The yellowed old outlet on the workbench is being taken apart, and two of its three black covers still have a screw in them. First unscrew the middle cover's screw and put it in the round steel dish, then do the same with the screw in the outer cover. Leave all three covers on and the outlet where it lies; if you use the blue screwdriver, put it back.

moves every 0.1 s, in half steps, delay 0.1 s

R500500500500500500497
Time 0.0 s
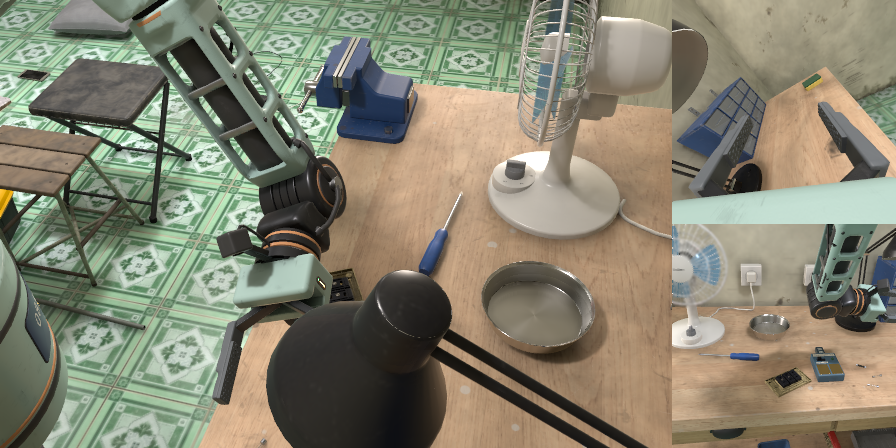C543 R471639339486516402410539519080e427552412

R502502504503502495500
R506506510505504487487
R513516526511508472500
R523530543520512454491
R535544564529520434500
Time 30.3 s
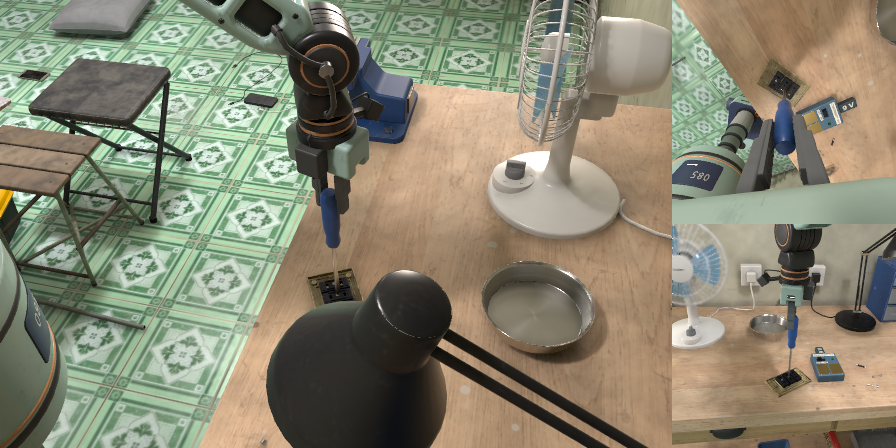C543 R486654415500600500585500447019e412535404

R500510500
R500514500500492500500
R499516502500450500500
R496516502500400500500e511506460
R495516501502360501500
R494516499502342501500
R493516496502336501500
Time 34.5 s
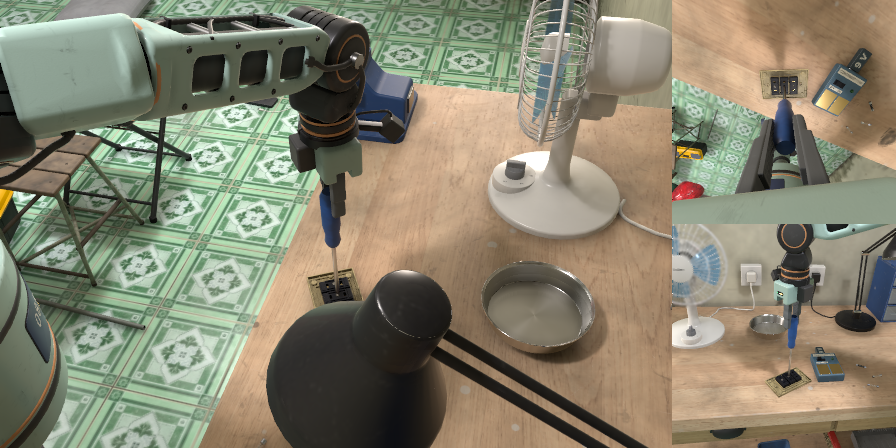C543 R487653414500600500538500407019e424563350

R499490497500596500500e490470517
R499496495500634500500e487460527
R499498495500650500500
R497498494500656500500
R496498495500658500500e483450541
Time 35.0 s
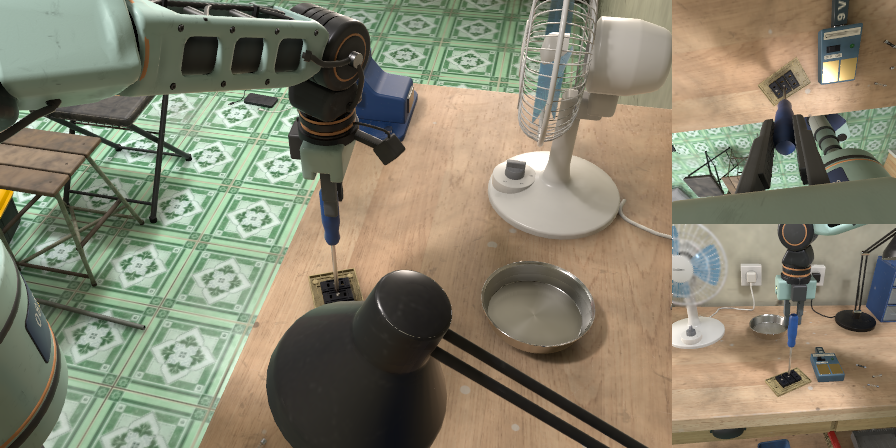C543 R486652414500600500469500405019e423557353

R496498495500658500500
R495498497500658500500
R495498497498658499500e483454550
R494498499498660499500
R493498500500660500500
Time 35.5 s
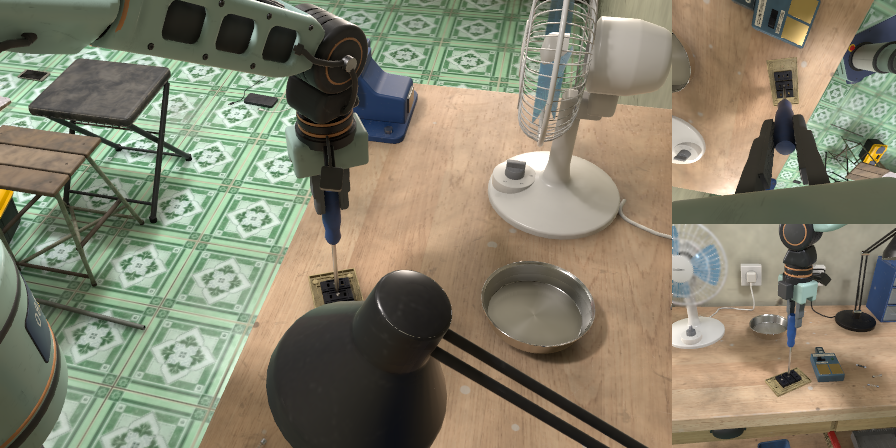C543 R486652413500600500401500483019e419548363

R493498500500660500500
R494498503500658500500e485466554
R495498504500658500500
R495498504500658500500
R498498503500658500500
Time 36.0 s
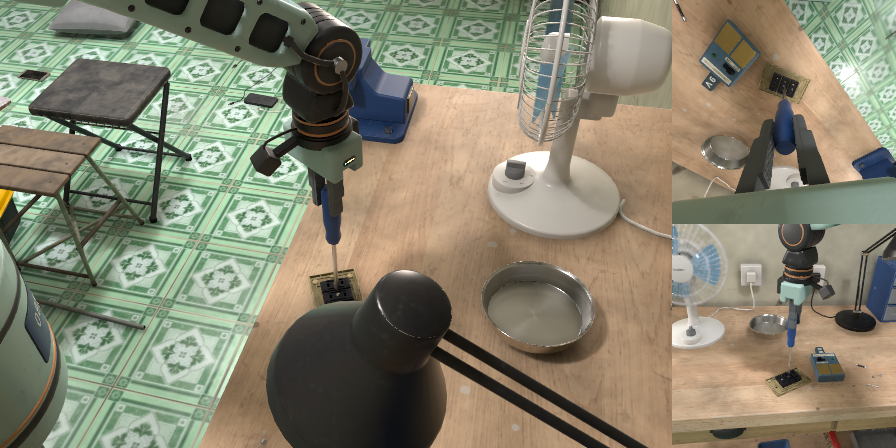C543 R485652413500600500439500580019e416540374

R499498506500658500500e489480559
R501498505498658499500
R501498505498660499500
R501496505498660499500e491488555
R502498504500658500500
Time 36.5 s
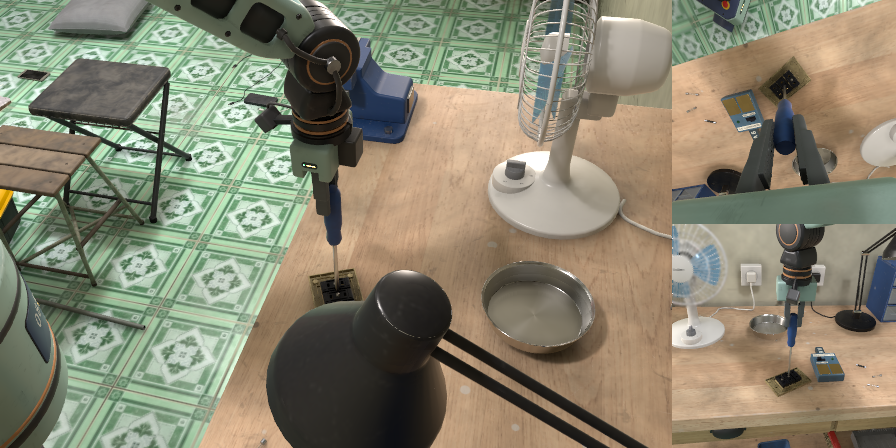C543 R484652414500600500542500591019e414536386

R505498503500658500500
R506498501500658500500
R505498503500658500500
R504498500498658499500e494496550
R505498499498650499500
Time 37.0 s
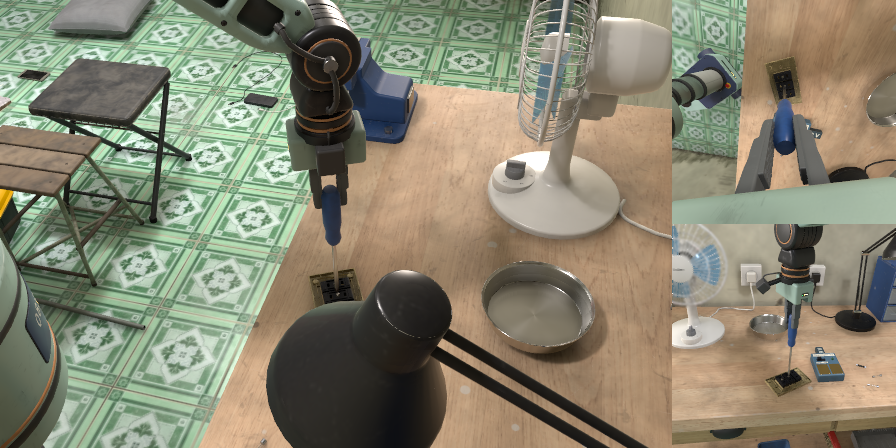C543 R485652415499600500600500505019e413535396

R504500498498610499500
R503502499500564500500
R500508500
R500514500
hold
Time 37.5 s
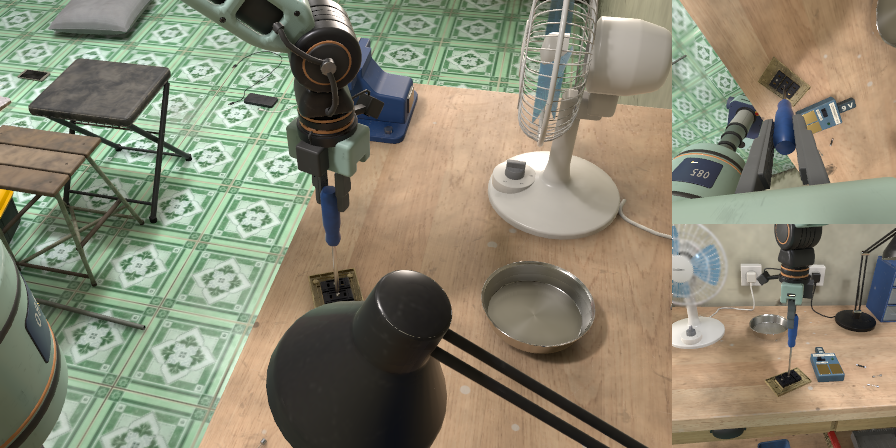C543 R486653415500600500585500448019e412535402

hold
R498506499
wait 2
R498512499
R500516500500492500500
R497516501500450500500
R496516502500402500500
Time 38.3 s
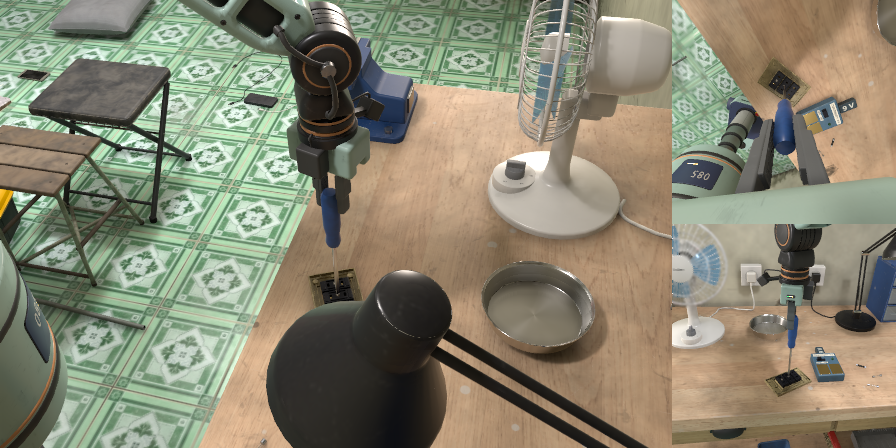C543 R486653415500600500585500448019e413535403

R493516500500360500500
R494516499500342500500e511506441
R492516498502336501500
R493516496502334501500
R494516494502332501500
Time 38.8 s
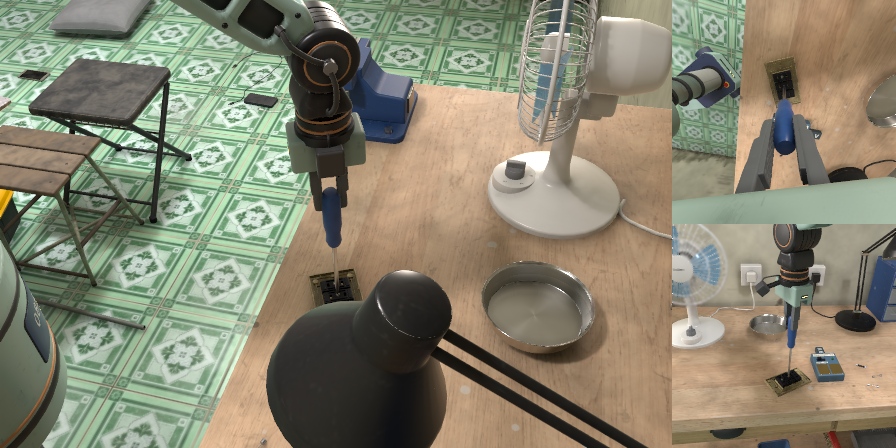C543 R485653415500600499593500538019e414536393

R494516494500332500500
R497516494500332500500e515520435
R498516492500334500500e517524431
R500516493502334501500e518530429
R501516491501334503500e518532432
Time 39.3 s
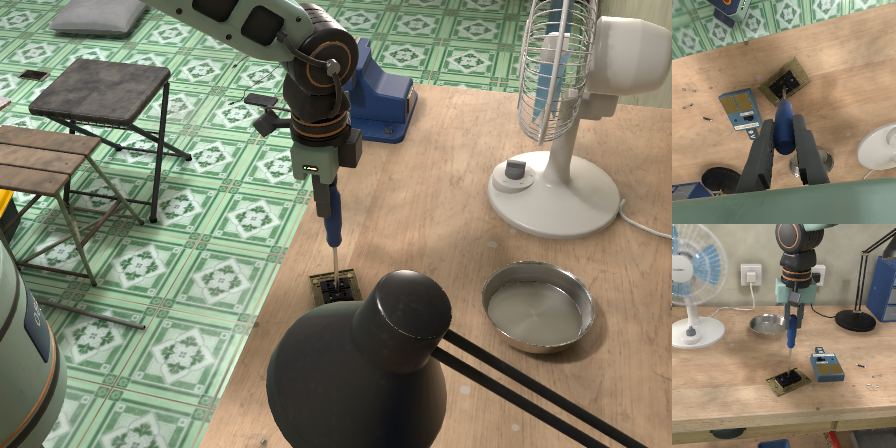C543 R484653414501600500517500599019e415537383

R501516494499332502500e519536435
R503516495500332500500
R503516495500332500500
R506516494502334501500
R506516497500334500500e523550437
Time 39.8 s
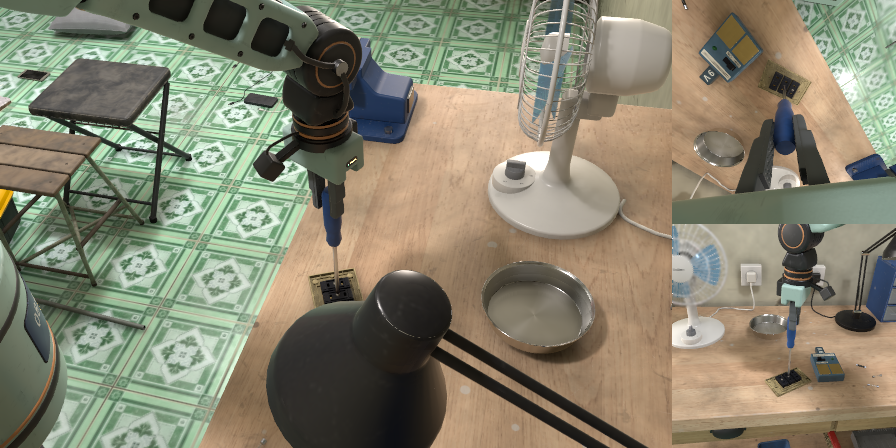C543 R485653413501600500413501549019e418544369

R506516497499332502500
R505516499500332500500
R506516501500332500500
R505516503500334500500e522560446
R505516503500334500500
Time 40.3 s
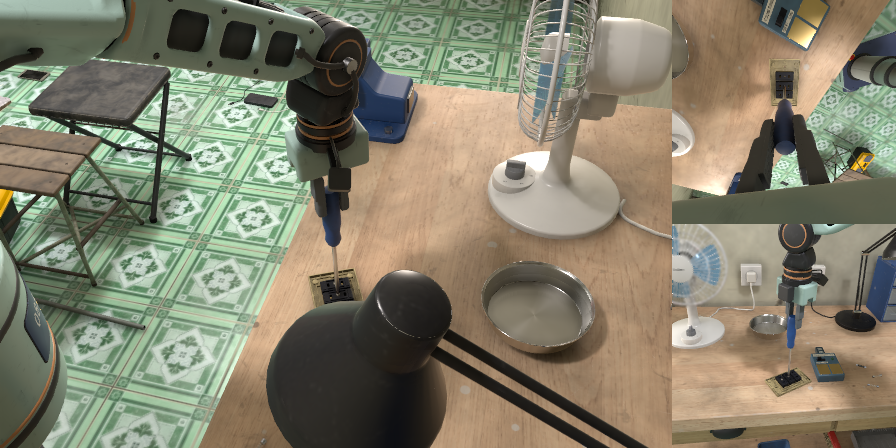C543 R486653413500600500412500452019e421551360

R503516502502334501500
R502518504502332501500
R500516504502332501500e518562457
R500516504500340500500e516560463
R501516503500384500500
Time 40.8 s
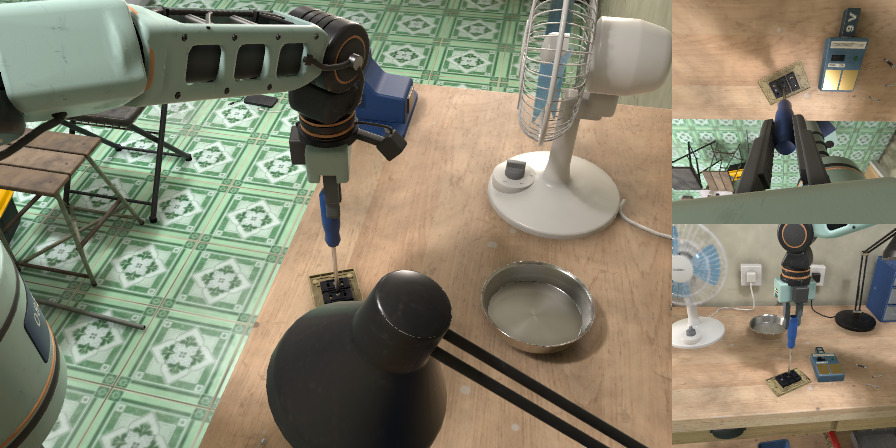C543 R486653414500600500506500400019e424561352

R500516500502432501500
hold
hold
hold
hold
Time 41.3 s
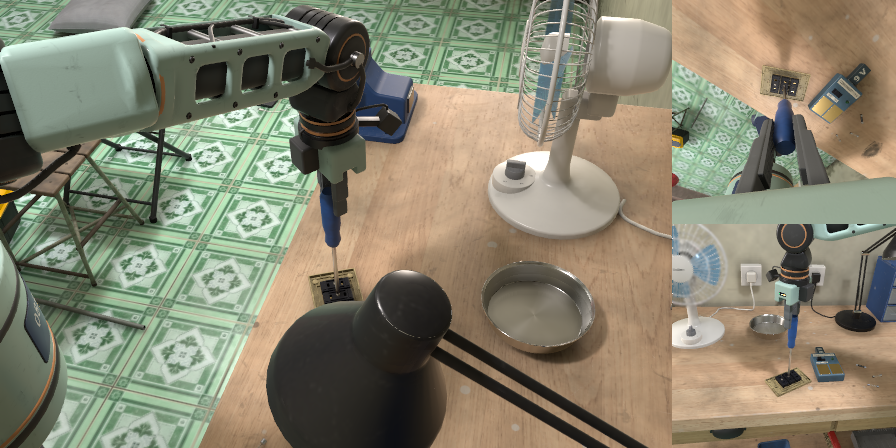C543 R486653415500600500553500415019e425566349

R501518498500518500500
R501516498500534500500
R501508498500536500500
R501500498
R501494498
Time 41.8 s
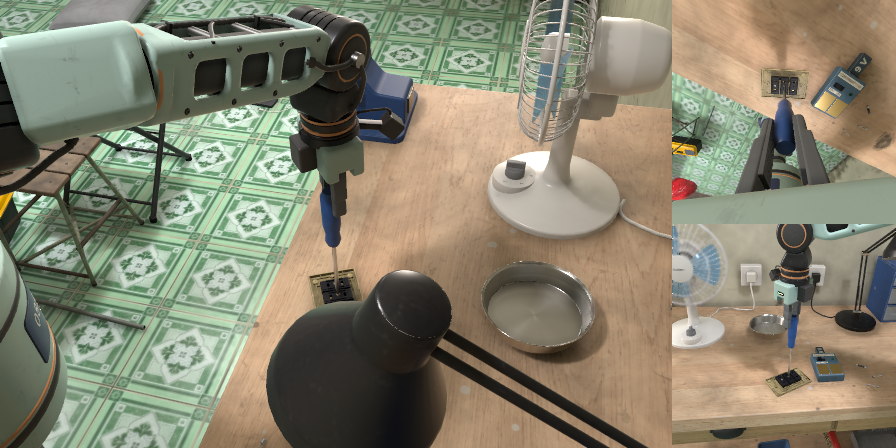C543 R487653415500600500541500409019e425565349

R498490499501510498500
R499488497501548498500e493482505
R498490496500596500500e488468516
R499494495500634500500e489458528
R499498495500652500500
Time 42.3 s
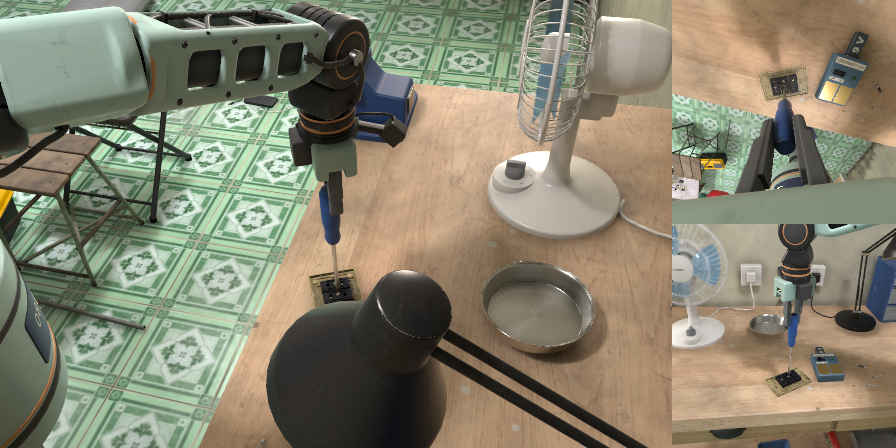C543 R486652414500600500510500401019e424562350

R499498495500656500500
R497498494500658500500e483452541
R496498495500658500500
R493498496500660500500
R492498498500660500500e484454548
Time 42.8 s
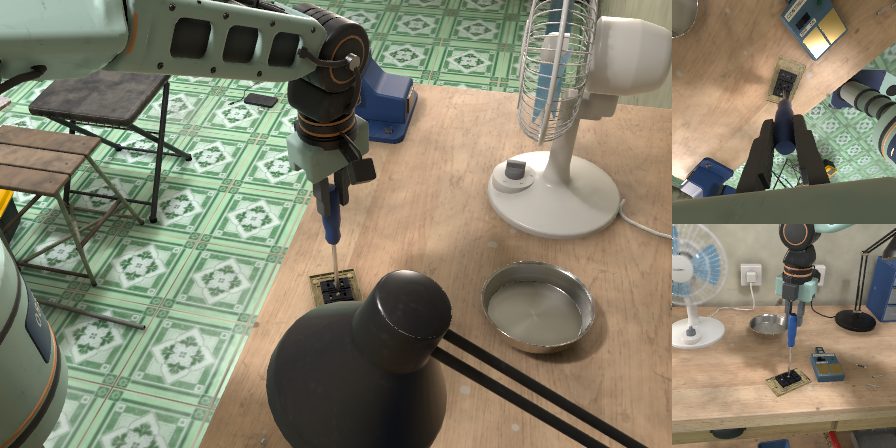C543 R486652413500600500418500443019e421552358

R494498499500660500500e485458549
R493498500500658500500
R495498501500658500500
R494498503500658500500
R495498504500658500500e488470558
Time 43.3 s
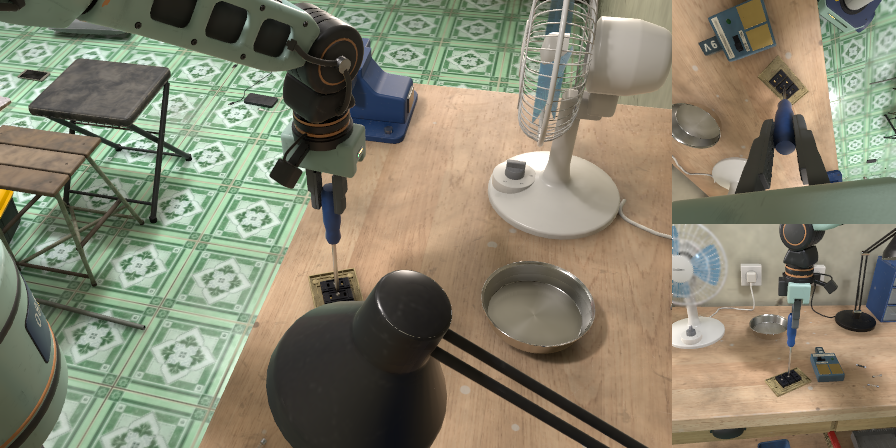C543 R485652413500600500411500546019e417543368

R496498502500660500500
R497498505500660500500
R499498506500660500500
R500498507500658500500e492482558
R501498505500658500500
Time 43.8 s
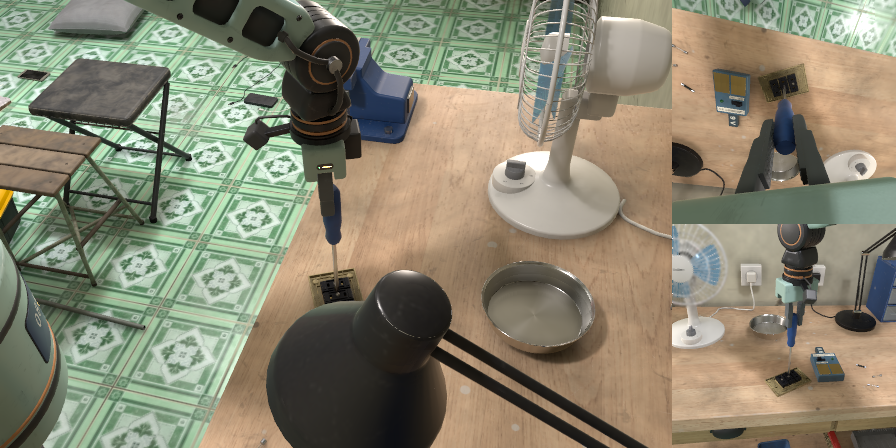C543 R484652414500600500511500599019e414537383

R502498504500658500500
R502498504500658500500e494490554
R504498505500658500500
R505498503498658499500
R506498501500660500500e496496551
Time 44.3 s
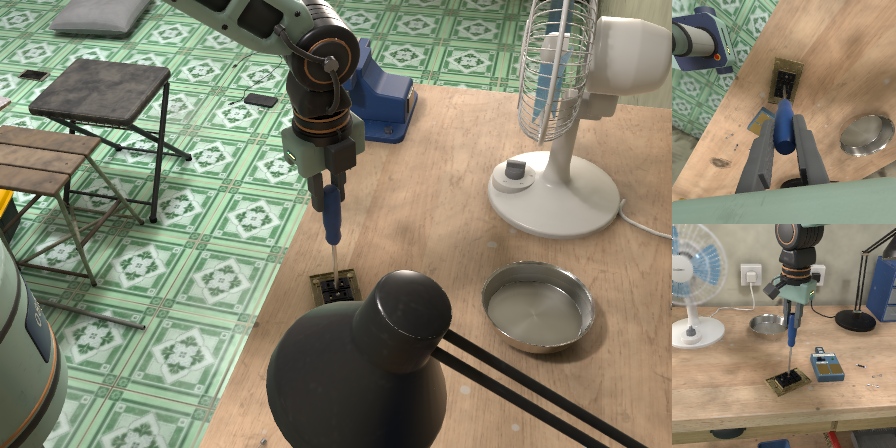C543 R485652415500600500588500547019e413535391

R504498500500660500500
R505498499500652500500
R504500498500610500500
R503502499498562499500
R501508498
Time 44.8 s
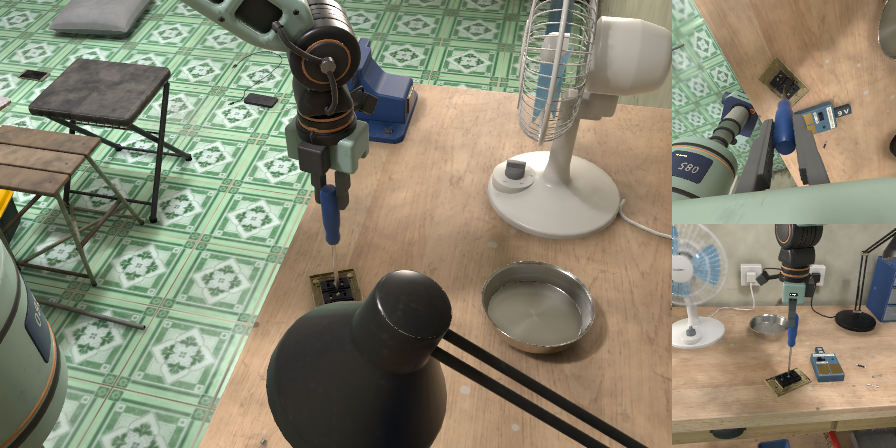C543 R486652415500600500588500453019e412534401

R498514499500508500500
R498512499
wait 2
R500502500
R499498502
hold
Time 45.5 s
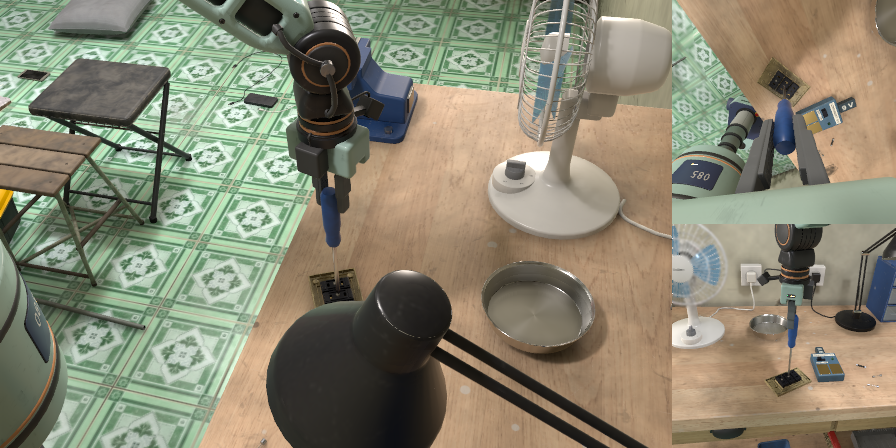C543 R486653415500600500585500447019e412535402

R497498501
R497500501
R497500501
R497504501
R498506499
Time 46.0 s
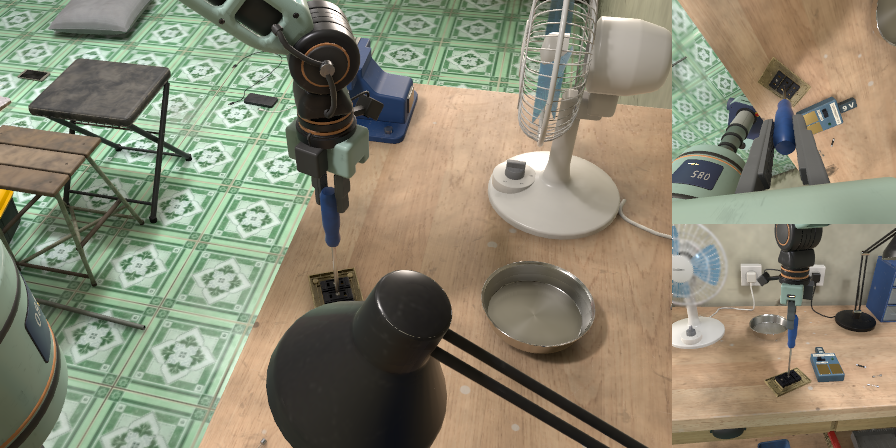C543 R486653415500600500585500447019e412535402

R500506500
hold
R500506500
hold
hold
R501512498
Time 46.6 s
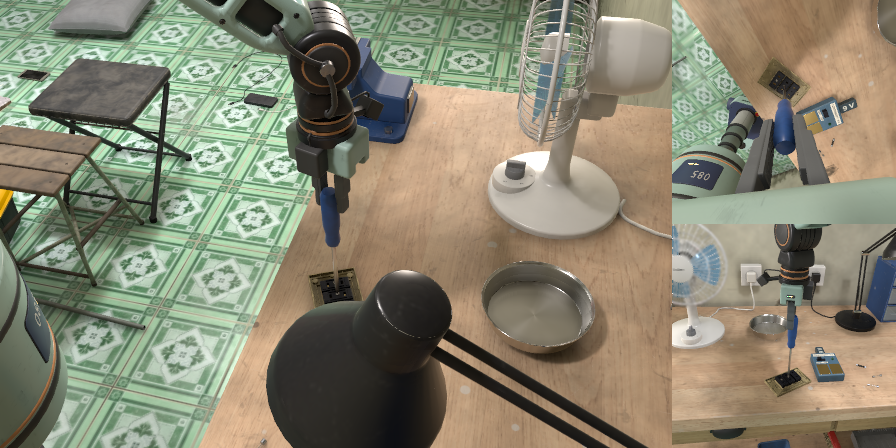C543 R486653415500600500585500448019e413535403

R501516498500492500500
R498516499500450500500e510508478
R497518501500402500500e510508462
R496518500500362500500e511508449
R494518499500342500500e511508444
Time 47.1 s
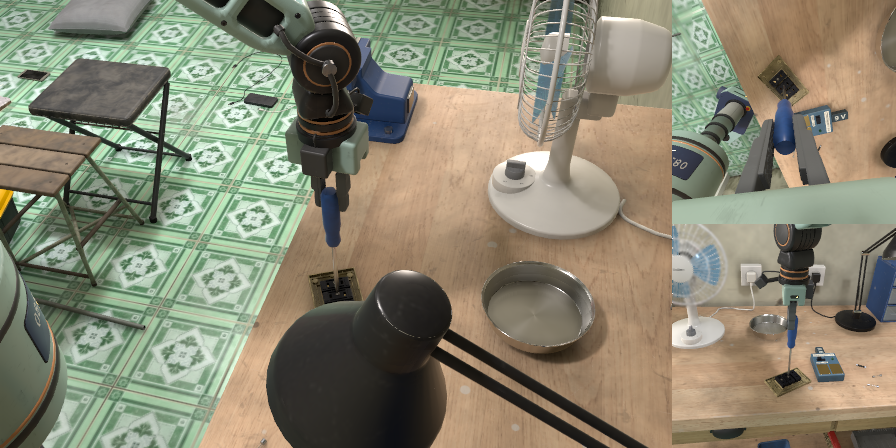C543 R486653415500600500599500484019e413535398

R493518496500336500500e512510440
R493518496500334500500
R494518494502334501500
R495518493502334501500
R497518494502334501500e516522436
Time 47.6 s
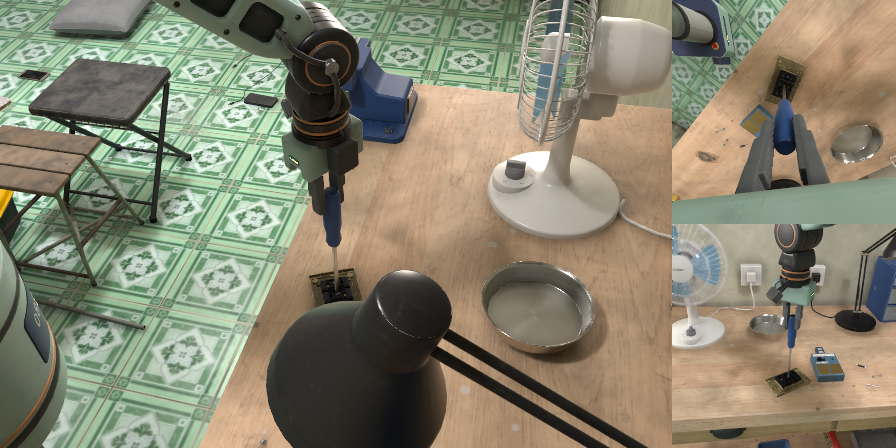C543 R485653415500600500558500581019e414536387

R498518492500334500500e517524434
R500518493500334500500e518528432
R500518493500334500500e517532434
R502518492499334502500e519538435
R504518493499334502500e521540436
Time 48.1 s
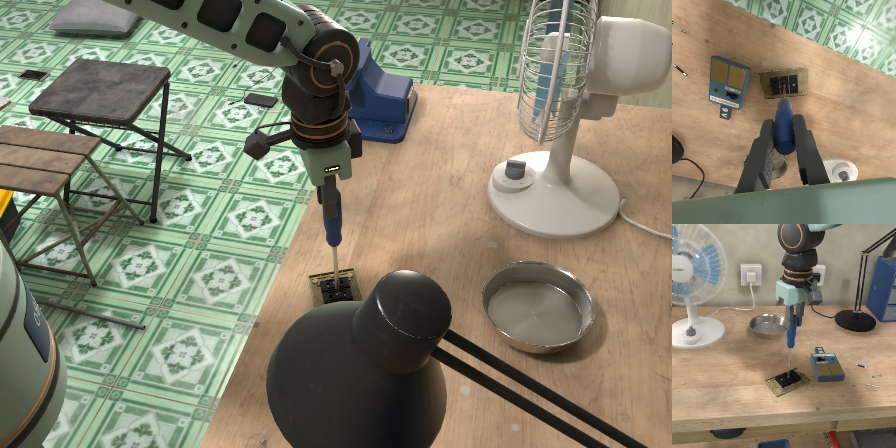C543 R484653414501600500462500592019e416539377

R506518494499334502500e521544436
R506518494499334502500e523546437
R505518496500332500500e522550439
R506518497500334500500e521552440
R505518499500334500500e520554445
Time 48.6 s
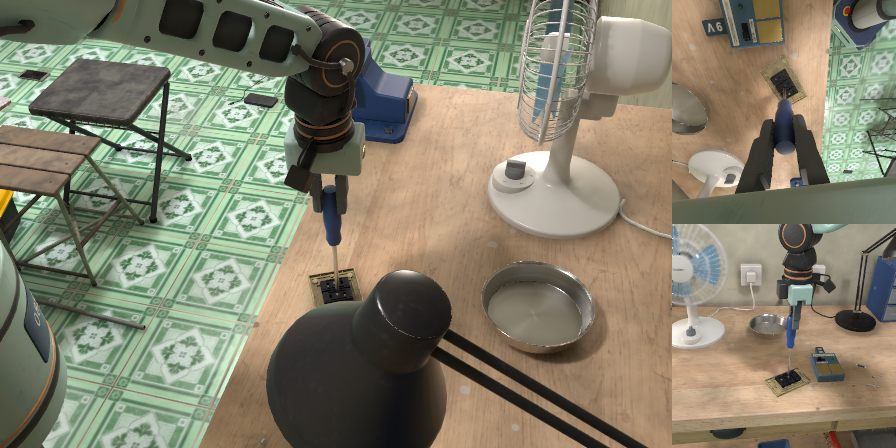C543 R486653413500600500400500494019e420548363

R505518499500334500500e521558447
R504518500500334500500e522558450
R503518502500334500500e521560452
R503518502500334500500e520560456
R502518504500334500500e521562459
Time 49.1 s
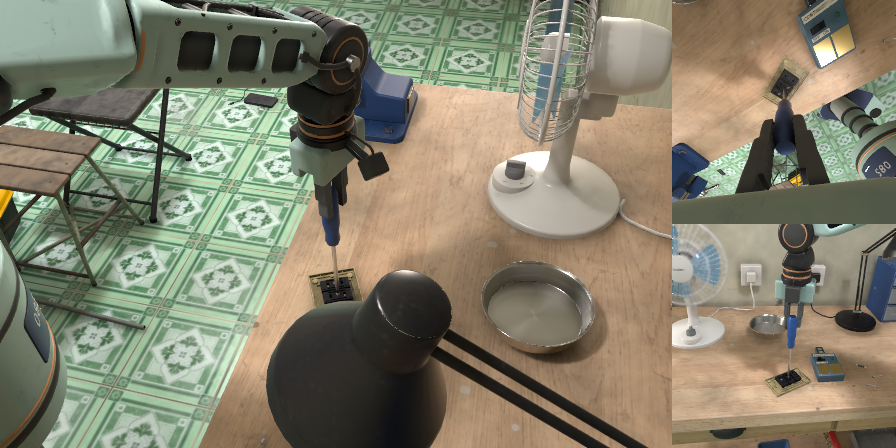C543 R486653414500600500452500413019e422556355

R502518504500334500500e519562463
R501518503500342500500e517560466
R501518503500382500500
R500518500
hold
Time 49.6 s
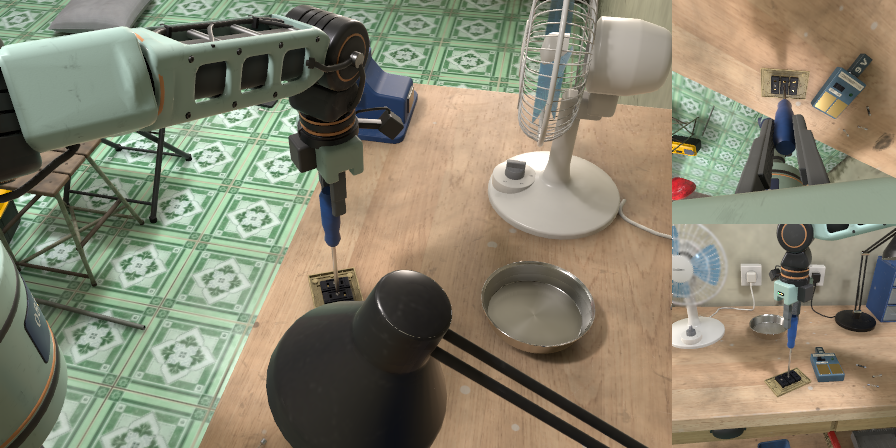C543 R486653415500600500548500412019e425566349

hold
hold
R501518498500498500500
hold
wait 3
R502518497500518500500
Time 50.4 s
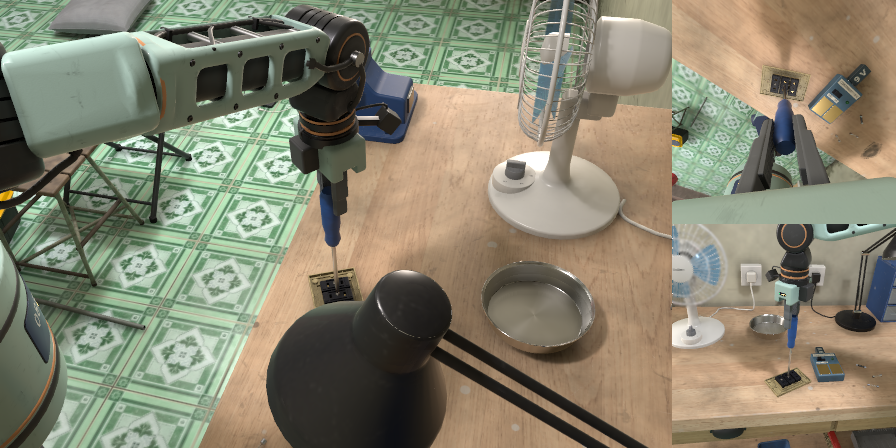C543 R486653415500600500554500416019e426567348

R502516497500534500500
R502508497500534500500
R501500498
R501494498
R499490497500512500500
